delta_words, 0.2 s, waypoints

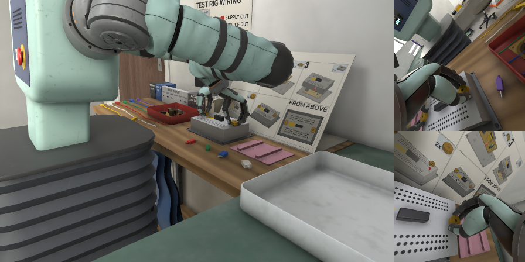R 117 263 884, 0 100 0, 100 0 5, 17, tips 14 24 104, 21 53 105, 5 54 105. L 27 264 1005, 0 100 0, 67 0 74, 16, tips 15 -24 105, 20 -52 105, 5 -53 105. Base. Camera 1144, 0 32 95, 100 1 0

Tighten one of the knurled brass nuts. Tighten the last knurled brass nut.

R right 0 tipaway 0 open 5t494497499i500504500m500503500 L near 1 ccw 1 open 5t500502500i500498500m500497500 B501500500
